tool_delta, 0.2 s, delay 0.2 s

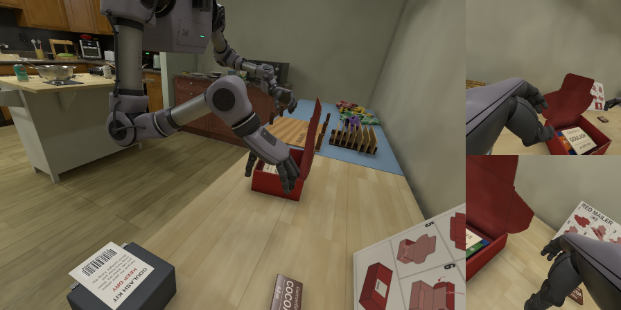R 109 269 444, 5 99 13, 96 -1 -29, 83, tips 15 -5 124, 25 94 126, 5 93 125, -15 97 122, -38 94 107. L 244 201 944, -21 53 -82, -90 23 38, 33, tips 15 -23 124, 23 -71 125, 5 -71 125, -13 -71 122, -33 -72 109. Base. Camera 1241, 3 44 90, 100 -7 0

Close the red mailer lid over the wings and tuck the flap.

R507522480497537497469t500518500i499486499m500483500r502482500l503486502 L483471505498491492501t500500500i500500500r500500500l500500500 B500500500
